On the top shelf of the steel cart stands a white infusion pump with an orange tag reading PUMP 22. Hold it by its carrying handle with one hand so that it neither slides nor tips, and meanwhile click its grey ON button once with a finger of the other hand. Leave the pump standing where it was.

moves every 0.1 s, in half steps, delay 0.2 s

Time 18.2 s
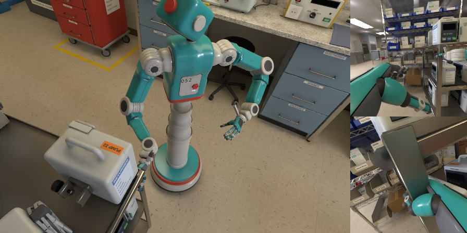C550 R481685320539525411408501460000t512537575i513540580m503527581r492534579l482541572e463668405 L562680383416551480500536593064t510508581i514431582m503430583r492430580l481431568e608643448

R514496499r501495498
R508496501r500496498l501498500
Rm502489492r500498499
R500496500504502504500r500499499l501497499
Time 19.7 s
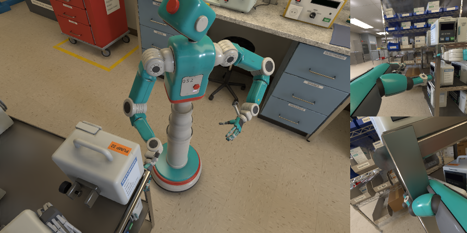C550 R485685320538526411408501461000t512536575i513539580m503526581r493533579l482539572e465669404 L563680383416551480500536593045t552465569i516412571m503410577r490418575l479428566e608643448

Lt490487493m500495495l498496496
Rl501498499 Lt496498501i501502502m500505504r500501501
Rr500499500 Lt496506507i501508508m500540513r501525512l500508506
Rr500501500 Lt490510510i502513510m501569496r504558504l505535510
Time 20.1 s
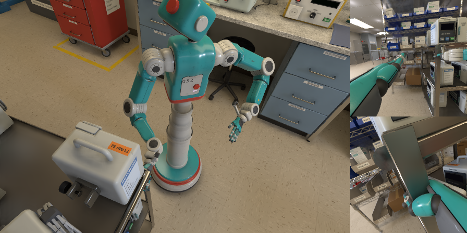C550 R485685320538526411408501461000t512536575i513539580m503526581r492533579l482539572e465669404 L563680383416551480500536593020t540434551i517406566m502401570r488407568l474420558e608643448

Rm502489493l500499500 Lt484513509i502514510m501564468r505566476l510553493
Lt486510505m501535461r504545461l510545474
Ri501491496r500497498 Lt491506503i500507504m500508473l508523469
Rt505523476m502488491r500496498 Lt497502501i499506503m500500491
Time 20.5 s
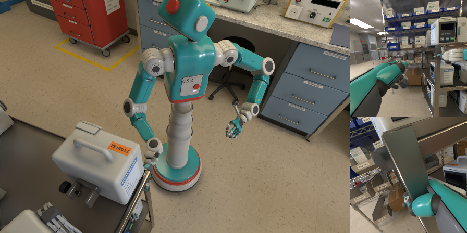C550 R485685320538526411408501461000t512536575i513539580m503527582r492534580l482539572e465669404 L563680383416551480500536593000t525446562i520421577m504474552r493475555l482472557e608643448

Lt499501500i499505502m500500496r500500496l501500494
Rt503516486i500495498m501492494r500498499 Lt500501500r500499497l500500497
Rt500503497i499500500m500498499r501500500l500499500 Lt500501500
R498496502t500497500i500503501m500502501r500502500l500502500
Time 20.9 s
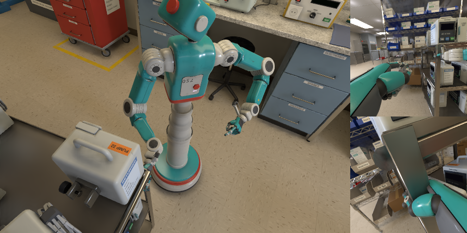C550 R485685320538526411408501461000t512536574i514539580m503526581r492533579l482539572e465669404 L563680383416551480500536593000t522448562i519427580m503473542r494476540l486476538e608643448

Rt500496500i500506501m500505501r500505500l500503500
R500496502t499493502i500509502m500508501r500510501l500508500
Rt498474506i499521503m499530500r500522501l499515501
Rt498459504i500522501m499536500r500528501l499522498
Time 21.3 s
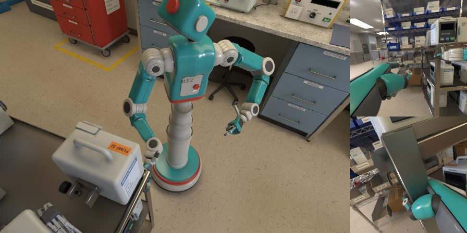C550 R484685320537526411408501461000t512530575i514544581m503530582r492538579l482542572e465669404 L563680384416551480500536593000t522449563i519427580m503473542r494475539l485476536e608643448

Rt499463503i500516500r500522500l499517498
Rt500482500m500515499l501510497
Rt500499501r500504500l501505498
hold
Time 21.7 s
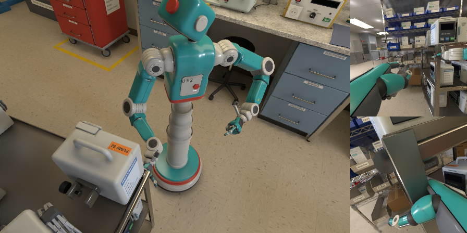C550 R484684320537527411408501461063t510491581i514566583m503565582r492565580l481564570e465668404 L563680384416551480500536593000t522449563i519427580m503473542r494475539l485476536e608643448

Rr500501500
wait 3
R502498502
hold
R500498504
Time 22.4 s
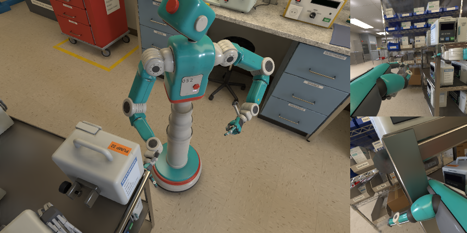C550 R484684320538527411408501461060t510496582i514566583m503566582r492566580l481566569e465668404 L563680383416551480500536593000t522449563i519427580m503473542r494475539l485476536e608643448

hold
R500498506
R497498512
R490492525
R481486543
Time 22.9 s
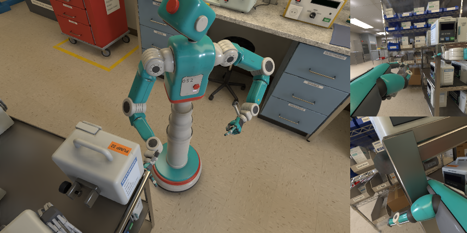C550 R484684321537527411408501461060t510496582i514566583m503566582r492566580l481566569e464668405 L563680383416551480500536593000t522449563i519427580m503473542r494475539l485476536e608643448

R472480566500496502500
R473482582502488504500
R494492592501472508500
R520500595501458510500
